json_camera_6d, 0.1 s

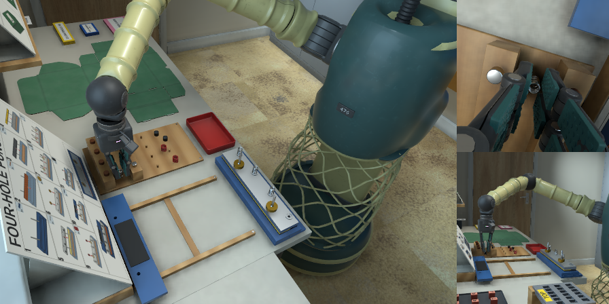R -291 40 925, -10 71 70, -86 29 -42, 14. Base. Camera 756, 11 -70 -70
{"arm": {"position": [-0.291, 0.040, 0.925], "rotation": [0.505, 0.644, -0.575, -0.857, 0.295, -0.423], "gripper": 0.014}, "base": [0.000, 0.000, 0.000]}

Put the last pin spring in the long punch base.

{"arm": {"position": [-0.291, 0.042, 0.927], "rotation": [0.504, 0.644, -0.575, -0.857, 0.293, -0.424], "gripper": 0.014}, "base": [0.000, 0.000, 0.000]}
